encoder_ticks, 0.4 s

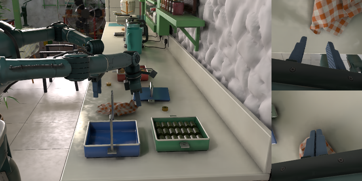R joints 87 -9 -97 37 -91 73 -123, 612 55 47, 18 8 -98, -16 -98 -11, 1. L joints 92 41 -96 105 -90 84 -137, 445 155 72, 0 0 -100, -37 -93 0, 43. Torso joints 510. Base. Camera 329 -1102 534, 21 92 -34, 97 -23 0
3032,1951,944,2474,1008,2874,645,1,3089,2510,950,3242,1022,3008,486,43,510,0,0,2048

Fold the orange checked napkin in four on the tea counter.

3031,1950,944,2472,1008,2873,644,0,3065,2495,920,3218,995,2968,481,0,511,0,0,2048
